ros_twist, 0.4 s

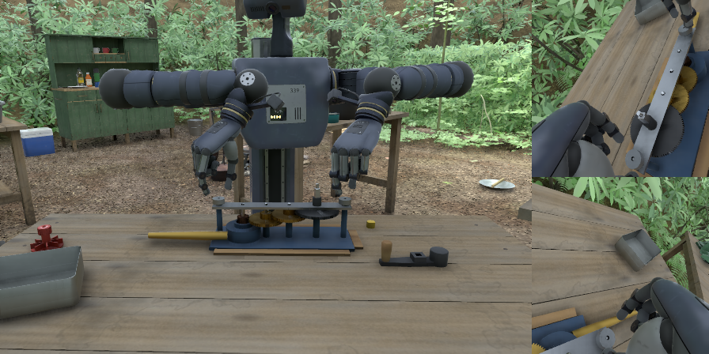R 518 -236 120, 1 0 -100, 50 -87 0, 23, tips 15 20 124, 16 73 125, 6 43 74, -10 40 66, -22 39 60. L 572 20 120, -1 0 -100, -64 77 1, 24, tips 15 -20 124, 15 -74 126, 7 -43 74, -10 -40 66, -21 -39 59. Base. Camera 1305 -274 360, -95 17 -27, 18 98 -1

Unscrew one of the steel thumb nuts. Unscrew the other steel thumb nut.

right_twist: {linear: {x: -0.005, y: 0.003, z: -0.040}, angular: {x: 0.01, y: 0.02, z: -0.01}}
right_gripper: {position: 0.022}
right_thumb: {thumb_x: 0.000, thumb_y: 0.004, thumb_z: 0.000}
right_index: {index_x: 0.000, index_y: -0.004, index_z: 0.000}
right_middle: {middle_x: 0.000, middle_y: 0.000, middle_z: 0.000}
right_ring: {ring_x: 0.000, ring_y: 0.000, ring_z: 0.000}
right_little: {little_x: 0.000, little_y: 0.000, little_z: 0.000}
left_twist: {linear: {x: 0.002, y: -0.003, z: -0.040}, angular: {x: 0.00, y: 0.00, z: 0.00}}
left_gripper: {position: 0.023}
left_thumb: {thumb_x: -0.001, thumb_y: -0.003, thumb_z: 0.000}
left_index: {index_x: 0.001, index_y: 0.008, index_z: 0.000}
left_middle: {middle_x: 0.000, middle_y: 0.000, middle_z: 0.000}
left_ring: {ring_x: 0.000, ring_y: 0.000, ring_z: 0.000}
left_little: {little_x: 0.000, little_y: 0.000, little_z: 0.000}
cmd_vel: {linear: {x: 0.000, y: 0.000}, angular: {z: 0.000}}
